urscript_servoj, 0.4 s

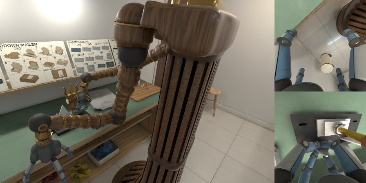R joints 18 53 -92 88 54 -70 37, 621 150 61, 8 28 -96, 81 54 23, 6, tips 0 -12 177, 12 -1 177, -2 14 178, -13 3 177. L joints -46 21 114 123 -20 -113 12, 306 549 67, 0 0 -100, 0 -100 0, 195, tips 0 110 179, 110 0 179, 0 -110 179, -110 0 179. Torso joints 472. Base. Camera -283 774 791, 47 -76 -45, -82 -56 10
servoj([0.3080, 0.9325, -1.6100, 1.5291, 0.9435, -1.2144, 0.6401]) # right
rq_move(247) # right
set_thumb([0.000, -0.012, 0.177]) # right
set_index([0.012, -0.001, 0.177]) # right
set_middle([-0.002, 0.014, 0.178]) # right
set_ring([-0.013, 0.003, 0.177]) # right
servoj([-0.8019, 0.3622, 1.9935, 2.1521, -0.3576, -1.9717, 0.2080]) # left
rq_move(0) # left
set_thumb([0.000, 0.110, 0.179]) # left
set_index([0.110, 0.000, 0.179]) # left
set_middle([0.000, -0.110, 0.179]) # left
set_ring([-0.110, 0.000, 0.179]) # left
set_torso([0.472])
set_base([0.000, 0.000, 0.0000])

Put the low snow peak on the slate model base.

servoj([0.3039, 0.9287, -1.6092, 1.5153, 0.9428, -1.2072, 0.6323]) # right
rq_move(255) # right
set_thumb([-0.001, -0.002, 0.171]) # right
set_index([0.000, 0.008, 0.170]) # right
set_middle([0.003, -0.001, 0.169]) # right
set_ring([0.002, -0.008, 0.167]) # right
set_base([0.000, 0.000, 0.0001])
